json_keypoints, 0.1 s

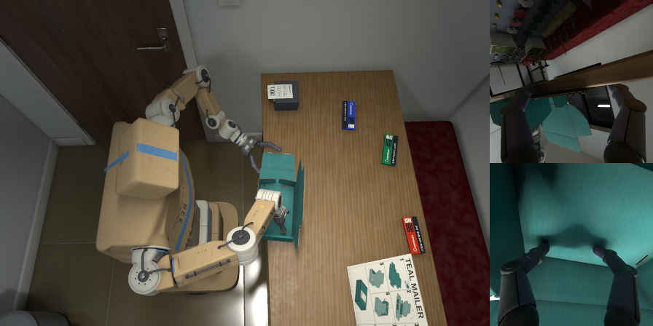R 463 -15 19, 23 3 -97, -9 100 1, 70, tips 0 -44 146, 0 43 146. L 420 256 3, 78 -52 -36, 61 76 23, 118, tips 0 68 146, 0 -67 147. Base. Camera 337 -390 1501, -2 39 -92, 100 -1 -3
{"right": {"points": [436.0, -18.0, 135.6, 467.2, -59.8, 18.5, 459.0, 30.0, 19.0], "thumb": [0.0, -43.6, 146.2], "index": [0.0, 43.2, 146.4]}, "left": {"points": [326.6, 318.1, 45.8, 462.1, 308.5, 19.2, 378.1, 203.9, -13.0], "thumb": [0.0, 67.6, 146.1], "index": [0.0, -67.0, 146.6]}, "base": [0.0, 0.0, 0.000]}

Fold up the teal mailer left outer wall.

{"right": {"points": [433.8, -14.9, 123.3, 465.5, -70.7, 6.7, 455.0, 43.8, 5.8], "thumb": [0.0, -45.0, 146.8], "index": [0.0, 66.2, 146.4]}, "left": {"points": [326.6, 318.0, 44.9, 462.0, 308.3, 18.2, 378.1, 203.9, -13.9], "thumb": [0.0, 67.2, 146.0], "index": [0.0, -67.3, 146.6]}}
